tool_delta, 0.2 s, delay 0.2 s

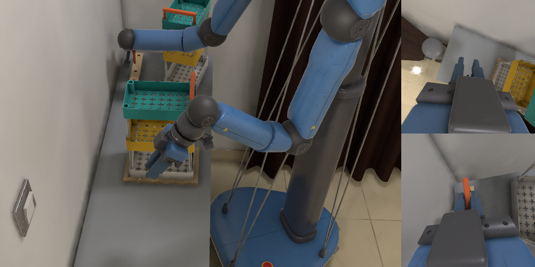R -226 1140 1675, 1 62 79, 100 1 -2, 16. L -95 950 840, -55 83 -9, -15 0 99, 22. Base. Camera 1264, 2 70 72, 100 -3 0

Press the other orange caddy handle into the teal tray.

R488507400499501500484 L500500500 B500500500
